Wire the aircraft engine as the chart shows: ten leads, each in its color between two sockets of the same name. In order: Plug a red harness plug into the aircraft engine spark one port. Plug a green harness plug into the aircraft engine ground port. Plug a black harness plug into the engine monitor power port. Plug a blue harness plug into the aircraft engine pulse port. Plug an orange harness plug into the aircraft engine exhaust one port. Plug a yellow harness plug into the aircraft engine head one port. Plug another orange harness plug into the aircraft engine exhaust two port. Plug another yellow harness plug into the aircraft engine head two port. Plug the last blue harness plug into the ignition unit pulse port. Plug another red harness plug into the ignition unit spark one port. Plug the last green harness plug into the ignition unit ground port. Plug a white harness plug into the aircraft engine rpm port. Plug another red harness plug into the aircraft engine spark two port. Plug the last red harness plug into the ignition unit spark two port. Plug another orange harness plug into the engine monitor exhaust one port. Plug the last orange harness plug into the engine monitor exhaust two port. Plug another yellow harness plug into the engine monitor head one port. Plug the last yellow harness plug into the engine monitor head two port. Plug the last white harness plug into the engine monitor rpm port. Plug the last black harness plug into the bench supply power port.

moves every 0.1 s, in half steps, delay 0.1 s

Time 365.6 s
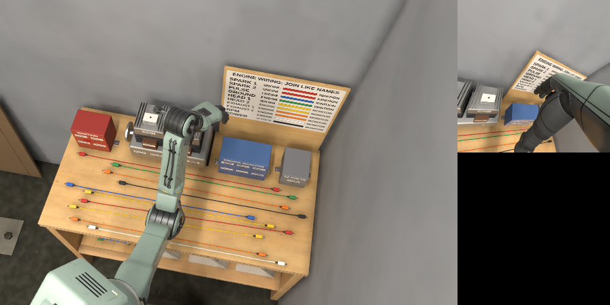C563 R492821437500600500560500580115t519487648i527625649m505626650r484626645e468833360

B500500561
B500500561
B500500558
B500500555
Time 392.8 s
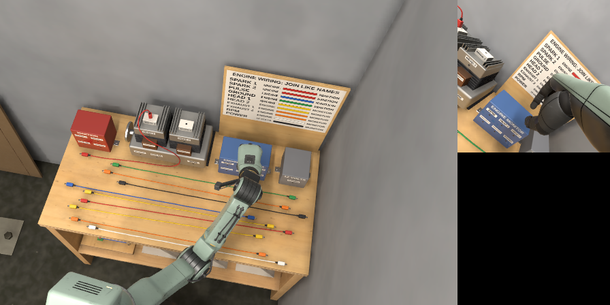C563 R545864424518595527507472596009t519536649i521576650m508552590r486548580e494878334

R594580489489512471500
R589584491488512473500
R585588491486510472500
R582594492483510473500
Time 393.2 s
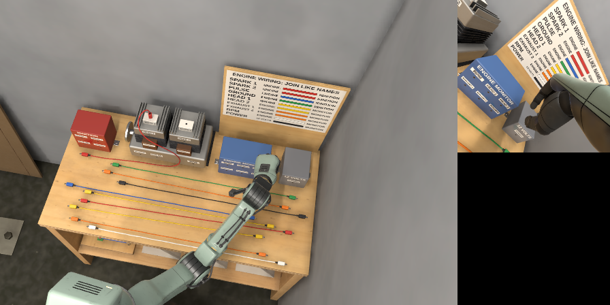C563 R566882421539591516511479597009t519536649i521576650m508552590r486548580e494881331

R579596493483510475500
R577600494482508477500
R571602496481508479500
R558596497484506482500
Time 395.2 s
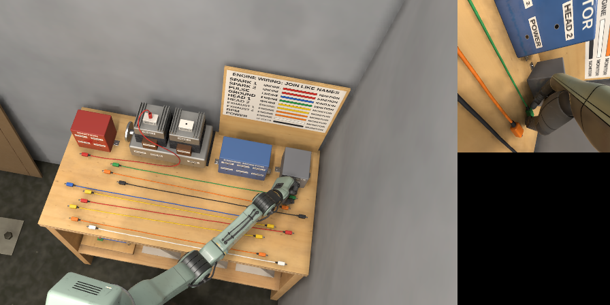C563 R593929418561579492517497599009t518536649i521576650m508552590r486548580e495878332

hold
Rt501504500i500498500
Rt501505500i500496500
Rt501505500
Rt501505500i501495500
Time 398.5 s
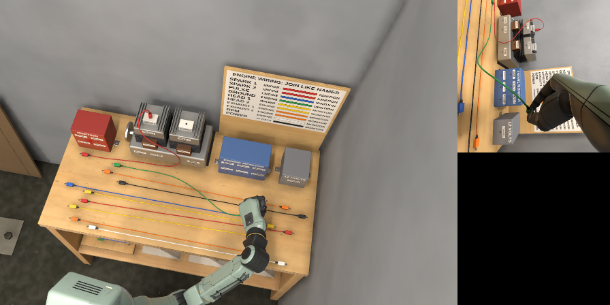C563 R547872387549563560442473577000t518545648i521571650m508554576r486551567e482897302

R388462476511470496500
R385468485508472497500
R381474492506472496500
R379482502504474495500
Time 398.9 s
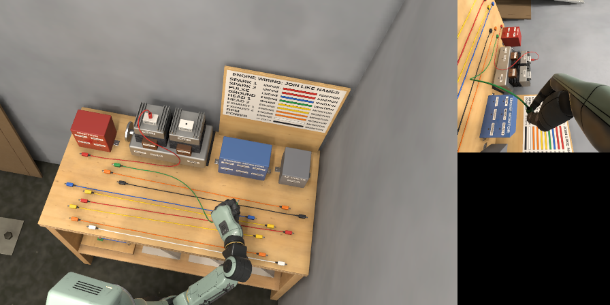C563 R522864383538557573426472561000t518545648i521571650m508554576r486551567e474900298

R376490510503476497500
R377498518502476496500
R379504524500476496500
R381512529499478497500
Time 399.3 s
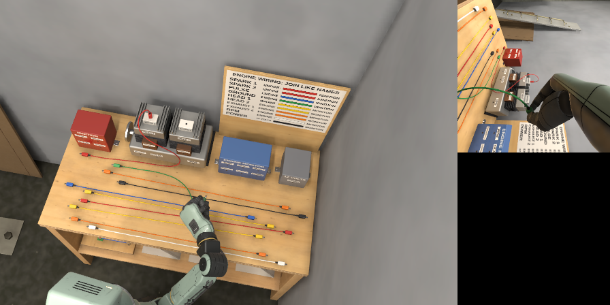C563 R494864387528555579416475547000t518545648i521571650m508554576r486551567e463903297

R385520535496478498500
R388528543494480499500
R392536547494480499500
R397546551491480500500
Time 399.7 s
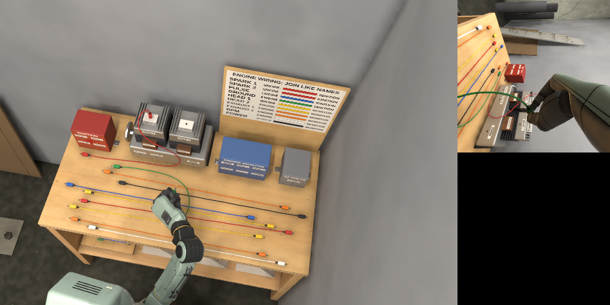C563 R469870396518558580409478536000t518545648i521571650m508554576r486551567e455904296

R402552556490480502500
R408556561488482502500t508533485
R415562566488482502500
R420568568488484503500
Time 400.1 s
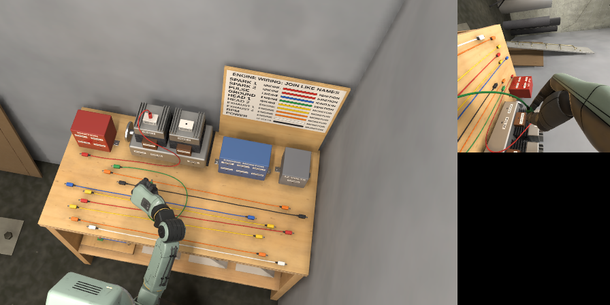C563 R448883409508565576405481526000t518545648i521571650m508554576r486551567e452903300

R427574569486486503500
R434576572484486502500
R440578574483486504500
R451578579486488503500
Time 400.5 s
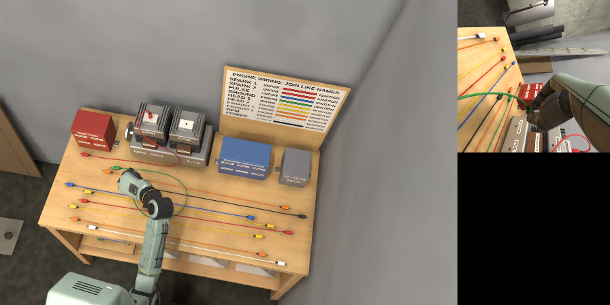C563 R433900424499574567403482518000t518545648i521571650m508554576r486551567e451901310

R462574582488492502500
R480556576493494501500
R498536565
R505518548
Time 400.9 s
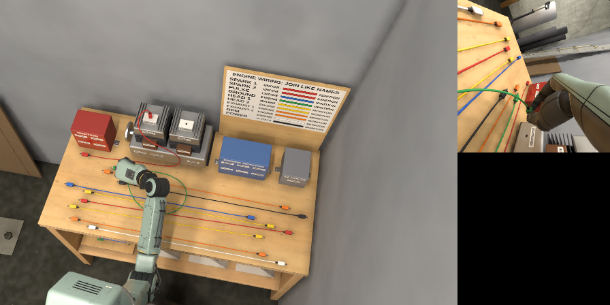C563 R428913441496578563403483515000t518545648i521571650m508554576r486551567e451897323

R505506533
R505502524
R504500521t508531486i507466484
Rt507524490i505473488m500501499r500501499
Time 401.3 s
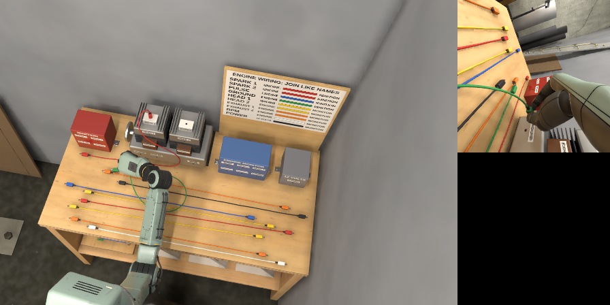C563 R429914447496578563403483514000t519545648i521571650m508554576r486551567e452895329

Rt506517494i503480493m500501498
Rt505515495i502483494m500500499
hold
R499500502m500499501r500500501
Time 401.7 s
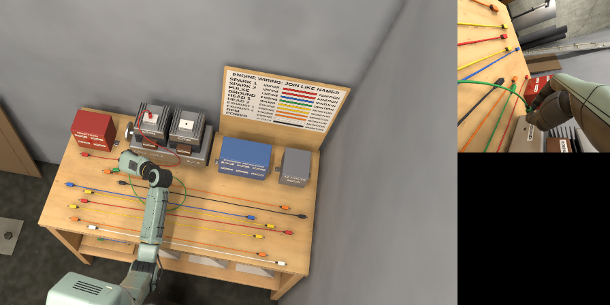C563 R429914447496578563403483515000t521544649i521571650m508554574r486552566e452895329

R501502503
R509512500502498501500
R518522499502496501500
R523528503503496499500
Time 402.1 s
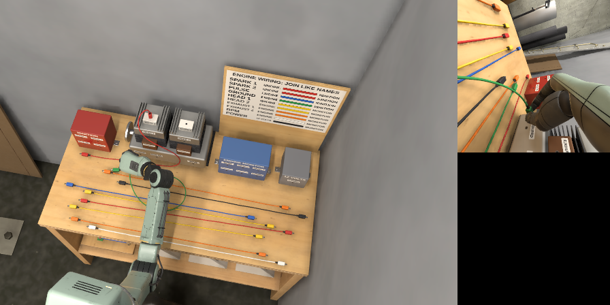C563 R431916447495577564402482513000t521544649i521571650m508554575r486552567e453895329

R523526508504496500500
R516516513
R509504519t502516495
R503500519
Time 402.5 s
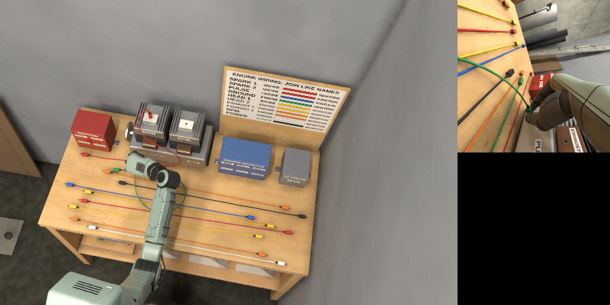C563 R435920451493576565402482511000t521544649i521571650m508554575r486552567e455893331

R503500514
R500498509
R502498505t502520493i504479492
Rt502523491i504476490
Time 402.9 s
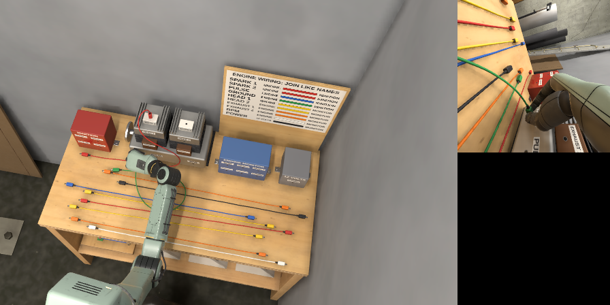C563 R435920452493576565402482511000t521544649i522571650m508554575r486552567e455892333

Rt502527489i505472488
Rt503530487i506470486
Rt504535484i507465483
R501502507503502499500
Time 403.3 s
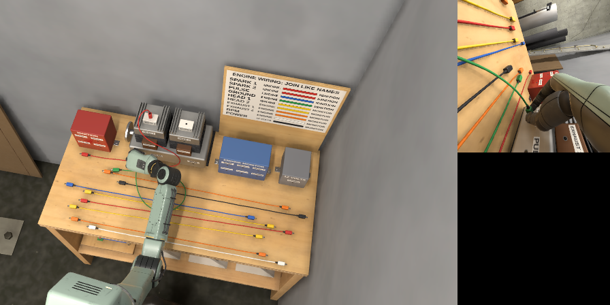C563 R435920452493576565402482511000t521544648i521570650m508554575r486552567e455892333

R502504512505502498500
R503504514505502498500t503534484
R504502517
R505502519
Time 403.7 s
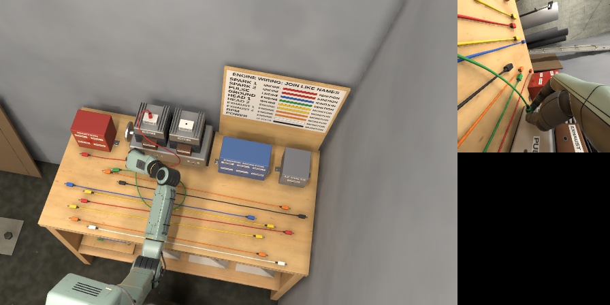C563 R435920454494574567402483511000t521545648i522570650m508554575r486552567e455892333

R505502519
hold
hold
R502502510
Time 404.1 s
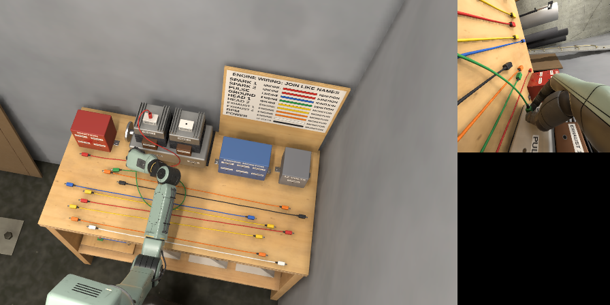C563 R435920454494575566402483511000t522545648i522570650m508554575r486552567e455892333

R502502501
R500502500
hold
hold
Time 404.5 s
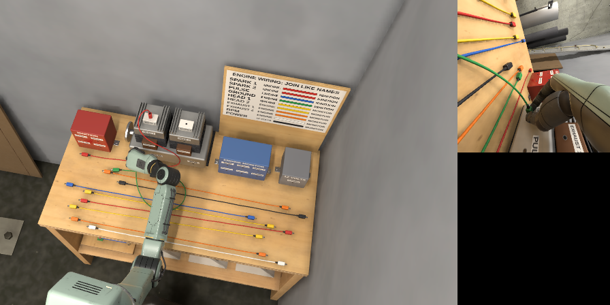C563 R435920454495574567402483511000t521545648i521571650m508554575r486552567e455893332

R500500500
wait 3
Rt502523491i504476490
Rt501506498i501494498
Rt500499500i500501500
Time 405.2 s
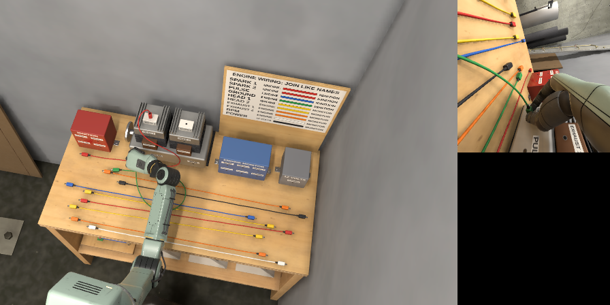C563 R435920454495574567402483511000t521544648i521571650m508554575r486552567e454893332

hold
hold
Rt500499500i500500499
Rt500497500i499503500
Rt499494500i499505500m500499505r500498504
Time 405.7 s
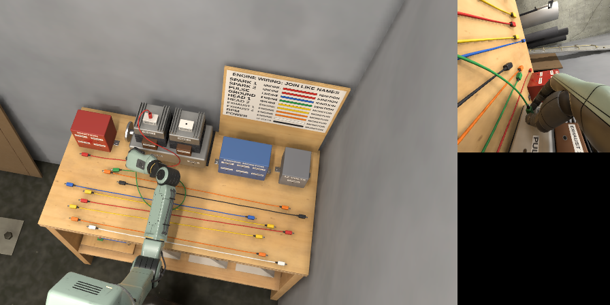C563 R435920454495574567402483511004t520541649i521574650m508554575r486552567e454893332

Rr500498506
Ri500501500m500499509r500499506
Ri500499500m500500505r500499507
Ri500498500m500500503r500499506
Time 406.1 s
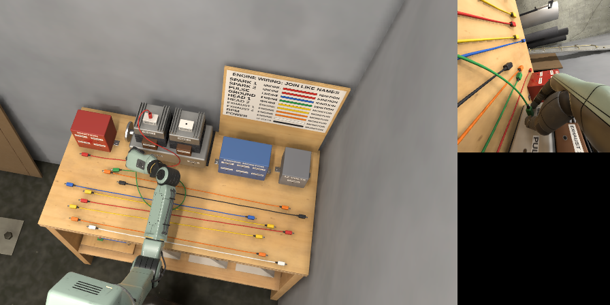C563 R435920454495574567402483511010t520536649i521577650m508552584r486550575e454893332

R500496496m500500503r500498505
R501484478
R501472461499502502500m500500503
R497460446492510509500m500500503
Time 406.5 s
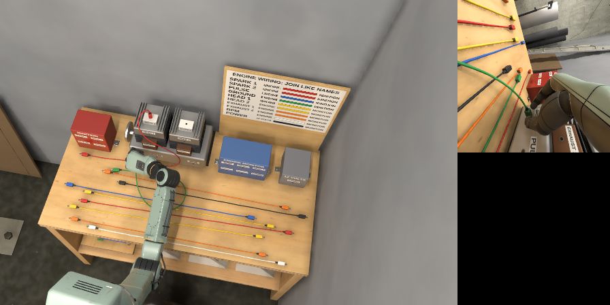C563 R435916449495574567402482512009t520536649i521576650m508552587r486548580e454895328

R495458446484520517500
R493476466475528526500
R490492487469534532500
R489498495466538533500
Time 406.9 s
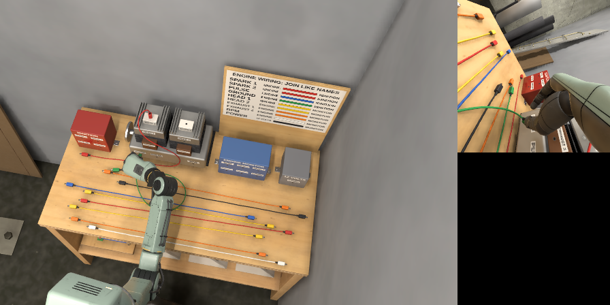C563 R433911440493584554412469536009t520536649i521576650m508552589r486548580e453897323

R490500493468538534500
R491500490468538534500
R492502488468538534500
R490504487468538534500
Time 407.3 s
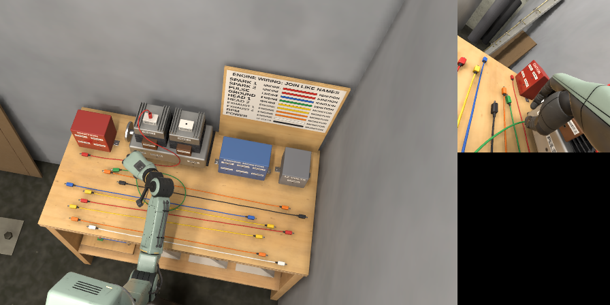C563 R431911438482592534437463568009t520536649i521576650m508552589r486548580e452898321

R491504485468538534500
R492502483468538534500
R491504481469538532500
R490506478469540532500
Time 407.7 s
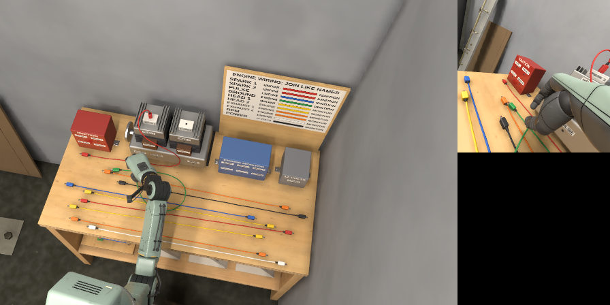C563 R428912433466592518470471591009t520536649i521576650m508552589r486548580e451899317

R491506476468540534500
R491508474468538534500
R491512474469536532500
R491522476472532529500
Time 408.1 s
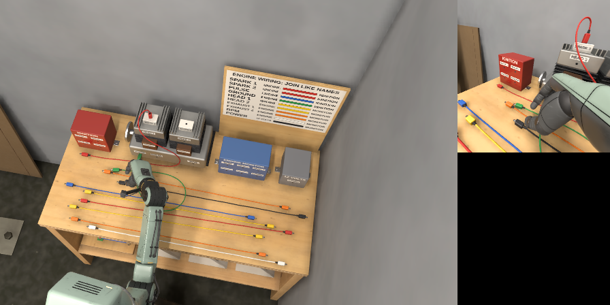C563 R426914427447584509504491600009t520536649i521576650m508552589r486548580e449901312

R494532480477526523500
R497538488486514513500
R498536495
R500518500500502500500
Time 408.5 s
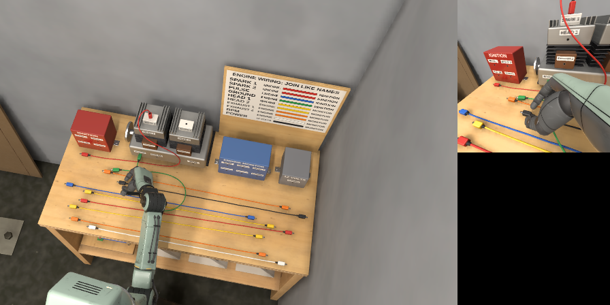C563 R424921424438578507516504599009t520536649i521576650m508552589r486548580e449902308

R500504500
R500500500500500500500
R500500500
R497502503
R486510513500502500500
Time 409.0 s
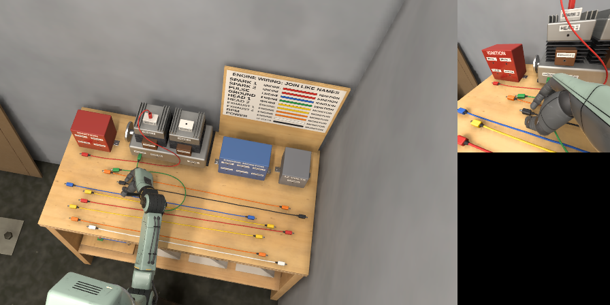C563 R424922424438578507517504598009t520536649i521576650m508552589r486548580e449902307

R477518523
R478526521501502498500
R485528515501504498500
R493526506
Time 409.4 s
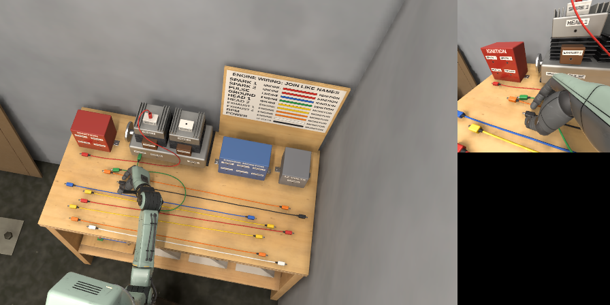C563 R420927429439579508518504598009t520536649i521576650m508552589r486548580e448902309

R499520502
hold
R501508498
hold
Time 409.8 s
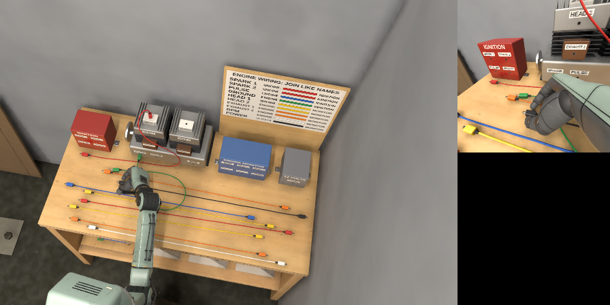C563 R419929429439579509519503598008t520536649i521575650m508552589r486548580e448902309

hold
R499506497t500502500i500498500
R499504497t500504500i500495500
hold
Rt500504500i501494500
Rt500504500i501494500
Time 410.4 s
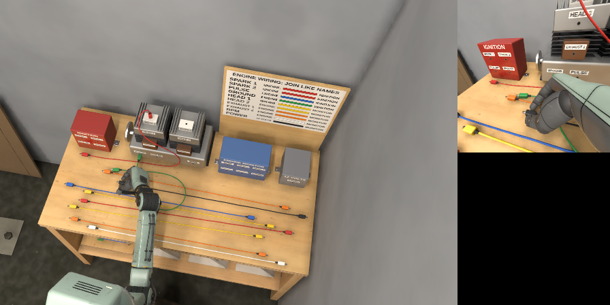C563 R419929429439579509520503598003t520539649i521571650m508552589r486548580e448902309

Rt499501500i500498500
Rt501515495i503484494m500500498r500501498
R498502499t502529489i505471487m500500496r500500496
R500482500500502500500t504537483i507463481
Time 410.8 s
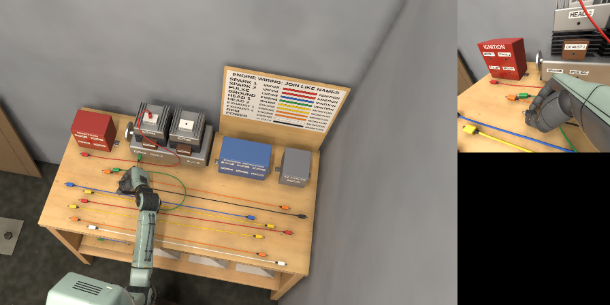C563 R419929429439579509520504598000t520541649i523568650m508552588r486549578e447902309

R501454498500508500500t504537484m500500496r500500496
R506424492497522501500t504530488i505470486m500500496r500500497
R513406480496536500500t503523492i504477491m500500496r500500497
R528404460495540496500t504526491i505474489m500500496r500501497
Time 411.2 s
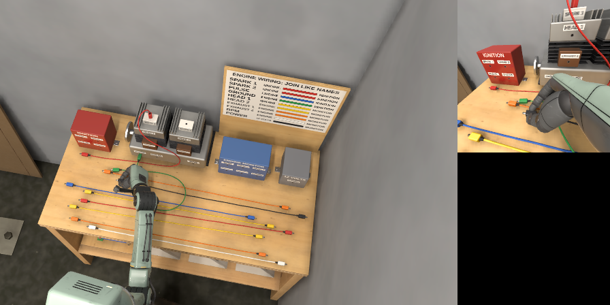C563 R420917428440579516532505595000t518542648i522568650m508552582r486548574e446902307

R547410442495538491500t505529488i505470486m500500496r500501497
R563426429494532489500t505533486i506467484m500500496r500501497
R573440423495528487500t506536484i507464482m500501497r500501497
R582450422493526486500
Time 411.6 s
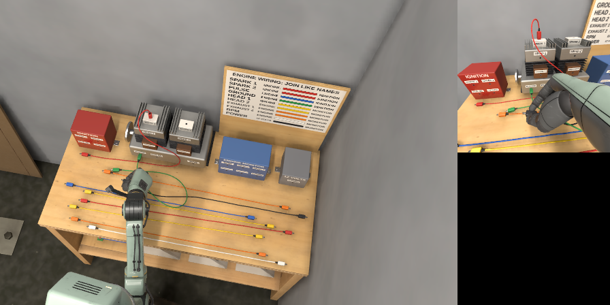C563 R432899415452583529557504582000t518543648i523568651m508552577r486550570e446903301

R586456426492524488500i506464481m500501499r500502498
R593462431494522489500m500501499
R600466436493522491500
R607474444493524491500
